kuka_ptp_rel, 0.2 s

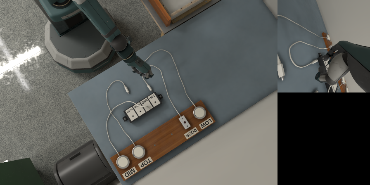R joints -11 22 106 4 -24, 660 118 78, 26 -20 -94, 86 50 14, 12, tips 17 28 106, 17 66 108, 6 43 74. Torso joints 469. Camera 898 -62 1394, -13 9 -99, 55 83 0

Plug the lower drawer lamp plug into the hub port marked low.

PTP_REL {A1 -1.17, A2 -1.13, A3 1.99, A4 4.51, A5 7.66}
GRIP(11.9)
